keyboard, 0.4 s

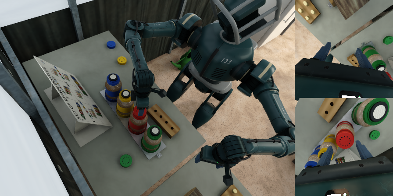R 57 772 426, 0 100 1, 13 1 -99, 70. L 331 755 177, 0 100 0, -98 0 21, 76. Base. Camera 996, 10 85 52, 99 -12 0

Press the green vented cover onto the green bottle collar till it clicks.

R> a11 r16 w19
